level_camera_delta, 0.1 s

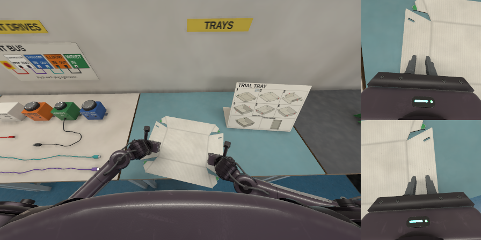R 198 656 229, 11 84 53, 98 0 -21, 24. L -149 654 307, 12 84 53, 98 0 -22, 24. Base. Head 0 54. Camera 704, 0 81 59, 100 0 0

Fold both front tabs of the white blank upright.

R499521503500500500500 L498522502500499500500 B500500500 E501500
